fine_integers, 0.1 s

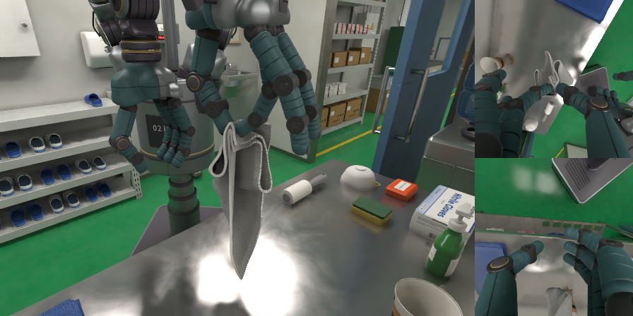R 589 124 205, 0 0 -100, -77 64 0, 49, tips 0 -40 232, 37 38 234, 0 37 234, -37 37 234. L 752 341 357, 1 0 -100, -39 -92 -1, 5, tips 0 19 231, 37 -124 232, 0 -14 233, -37 -124 232. Camera 1198 378 493, -91 -7 -42, -8 100 1
58902,12418,20539,-13303,28451,-18,4924,0,-4019,23197,3685,3761,23442,0,3735,23432,-3685,3740,23433,75172,34125,35740,-30754,6220,-122,484,0,1936,23056,3685,-12372,23218,0,-1378,23285,-3685,-12444,23233

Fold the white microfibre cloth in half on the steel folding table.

58890,12393,20553,-13301,28438,-15,4964,0,-4075,23210,3685,3755,23472,0,3695,23441,-3685,3725,23440,76172,31572,40580,-30790,6280,53,0,0,1400,22825,3685,-12381,23210,0,-697,23022,-3685,-12415,23172
